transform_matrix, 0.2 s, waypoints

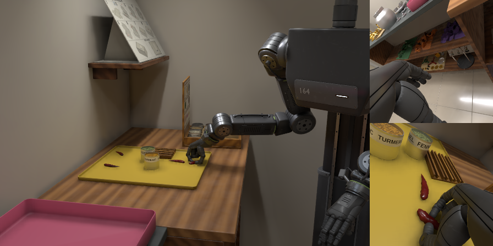R 179 -488 1, 17 -2 -98, 6 -100 3, 4, tips 14 27 90, 16 49 91, 5 37 54, -8 35 48, -18 34 44. L 267 150 3, 0 0 -100, -98 18 0, 81, tips 13 10 103, 18 -89 104, 3 -90 105, -11 -90 102, -24 -88 86. Base. Camera 1141 583 521, -63 -74 -24, -76 65 0
right matrix: 0.983 0.060 0.173 0.179 0.064 -0.998 -0.017 -0.488 0.172 0.028 -0.985 0.001; gripper: 0.004; thumb: 0.014 0.027 0.090; index: 0.016 0.049 0.091; middle: 0.005 0.037 0.054; ring: -0.008 0.035 0.048; little: -0.018 0.034 0.044
left matrix: -0.175 -0.984 0.003 0.267 -0.984 0.175 0.004 0.150 -0.004 -0.002 -1.000 0.003; gripper: 0.081; thumb: 0.013 0.010 0.103; index: 0.018 -0.089 0.104; middle: 0.003 -0.090 0.105; ring: -0.011 -0.090 0.102; little: -0.024 -0.088 0.086
base: 0.000 0.000 0.000

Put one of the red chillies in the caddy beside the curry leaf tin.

right matrix: 0.982 0.073 0.173 0.175 0.077 -0.997 -0.015 -0.489 0.172 0.028 -0.985 0.001; gripper: 0.000; thumb: 0.015 0.030 0.088; index: 0.016 0.045 0.090; middle: 0.005 0.038 0.054; ring: -0.009 0.035 0.048; little: -0.018 0.035 0.043
left matrix: -0.175 -0.984 0.002 0.267 -0.984 0.175 0.005 0.150 -0.005 -0.001 -1.000 0.003
